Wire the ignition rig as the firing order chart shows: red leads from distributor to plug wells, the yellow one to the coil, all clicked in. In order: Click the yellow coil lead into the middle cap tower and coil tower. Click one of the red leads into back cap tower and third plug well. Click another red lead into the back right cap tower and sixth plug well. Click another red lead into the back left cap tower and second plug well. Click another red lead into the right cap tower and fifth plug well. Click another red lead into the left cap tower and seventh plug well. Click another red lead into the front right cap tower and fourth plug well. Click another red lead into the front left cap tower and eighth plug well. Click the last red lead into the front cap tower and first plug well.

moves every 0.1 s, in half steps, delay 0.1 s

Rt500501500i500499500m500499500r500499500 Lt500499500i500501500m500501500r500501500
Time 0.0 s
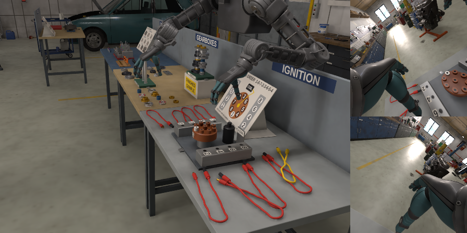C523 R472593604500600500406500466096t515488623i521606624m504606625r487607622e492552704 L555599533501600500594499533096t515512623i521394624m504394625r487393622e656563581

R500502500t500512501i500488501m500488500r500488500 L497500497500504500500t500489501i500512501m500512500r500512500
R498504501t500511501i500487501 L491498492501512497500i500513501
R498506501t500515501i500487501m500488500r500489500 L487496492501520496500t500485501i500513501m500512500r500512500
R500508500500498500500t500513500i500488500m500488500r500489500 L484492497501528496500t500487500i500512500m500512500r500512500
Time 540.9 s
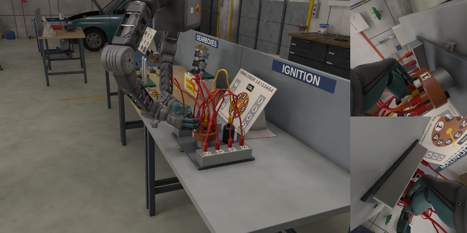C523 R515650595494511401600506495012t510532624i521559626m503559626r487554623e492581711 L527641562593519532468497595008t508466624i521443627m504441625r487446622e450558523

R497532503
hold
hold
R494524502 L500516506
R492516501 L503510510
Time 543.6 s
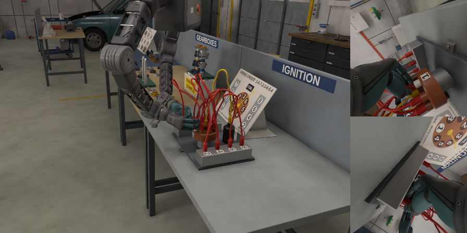C523 R515652595494512401600507495013t512532624i522560627m504559626r488554623e492581711 L527641562593520532468497595008t508466624i521444627m505442625r487445622e449558523

R502496499
R502496499
hold
hold
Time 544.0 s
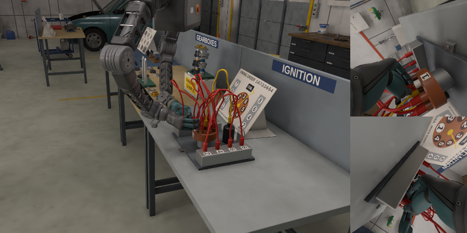C523 R515651595494513401600508495013t514532625i523560627m505559626r488553622e492581711 L527641562593520532468497595008t508466624i521444627m505442625r487445622e449558523

R502500499 L497508505t510465484i498522490m500509496r501504498
R502504499 L498500501501500502500t508480493i499508496m500503498r501498499
L498496501500498494500t506499499i500495498m500495500r501492500
L500494500499498485500t505506500i500489499m500493500r501491500
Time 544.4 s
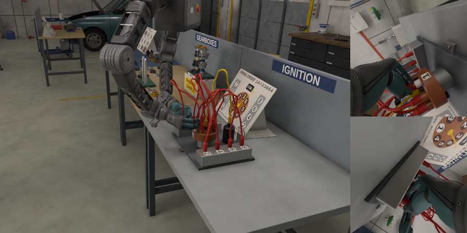C523 R515651595494513401600508495013t513532625i522560627m505559626r488553622e492581711 L527640562593519533467497594011t511466624i521441626m504440625r487443621e449557523

R502504499 L502496499498500488500t505507500m499493500r500489500
L502498499498500494500t504507501i500493500r500494500
Lt502505500i500499500m500498500
Lt500501500
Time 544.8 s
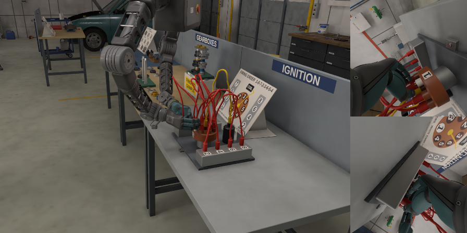C523 R515651595494513401600508495013t513532625i522560627m505559626r488553622e492581711 L527639562593514533467500594026t516474624i521432625m504433625r487433622e450558524

Lt499499500m500501500
Li500501500
hold
hold
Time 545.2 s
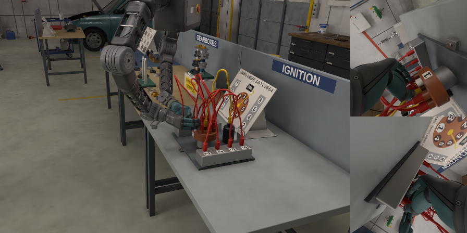C523 R515651595494513401600508495013t513532625i522560627m505559626r488553622e492581711 L527639562593514533467500594024t516473624i521434625m504434625r487433622e450558524

hold
hold
L507502502t499495500i500505500m500504500r500505500
L513502506
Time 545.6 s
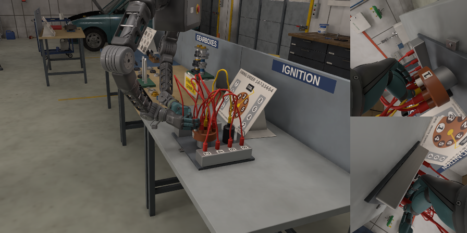C523 R515651595494513401600508495013t513532625i522560627m505559626r488553622e492581711 L527640563593514533467500594023t515472624i521435625m504435625r487434622e450559524

Lt500495500i500505500m500505500r500505500
Lt500501500i500506500m500505500r500505500
Li500505500m500504500r500505500
Li500506500m500505500r500505500
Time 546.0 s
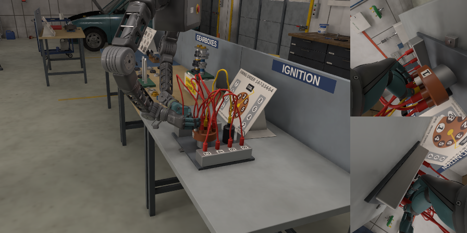C523 R515651595494513401600508495013t513532625i522560627m505559626r488553622e492581711 L529640563593514533467500594014t515471625i521441626m504441625r487441622e450559525

Li500500499m500505500r500505500
Lm500505500r500505500
Lm500505500r500505500
Lt501494499i499503500m500501500r500504500
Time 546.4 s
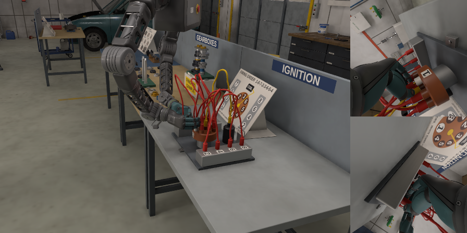C523 R515651595494513401600508495013t513532625i522560627m505559626r488553622e492581711 L529640563593514533467500594013t515472625i521441625m504446626r487447622e450559524

Lt501484496i499509498m501503498
L501502497504500501500t503472490i499515495m501506496
L502506493513500502500t504465484i499520491m501511494
L501510491515500501500t505464483i499521490r500501500
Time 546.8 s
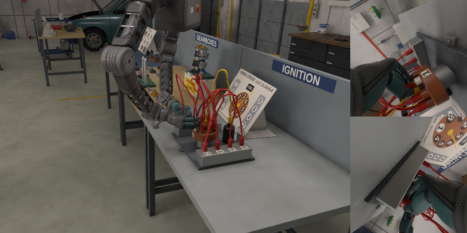C523 R515651595494513401600508495013t513532625i522560627m505559626r488553622e492581711 L529640563593513534467495594007t514467624i522444625m504445625r487449622e450559524

L498514494
L495518497i498521491m501512495r500502499
L495520497i501521491m501512494r500503499
L493520498t508465484i502522491m501513494
